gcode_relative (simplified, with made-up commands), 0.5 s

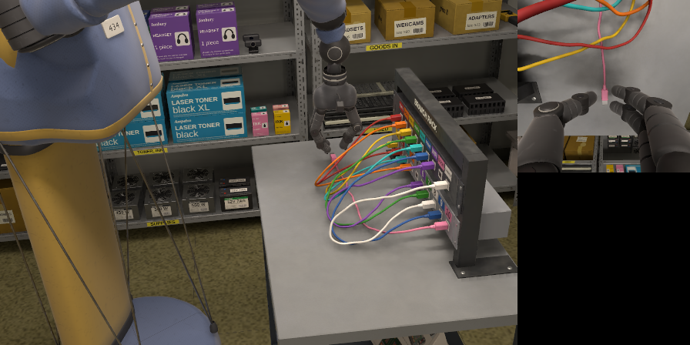R 658 113 60, -1 3 -100, -97 -26 0, 23, tips 0 -23 177, 15 22 178, -15 22 178. Base. Camera 880 -1337 802, -25 83 -49, 96 25 -7

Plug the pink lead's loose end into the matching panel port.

G91 G1 X-0.3 Y0.0 Z-7.5 A0.0 B0.0 C1.2 S22.5
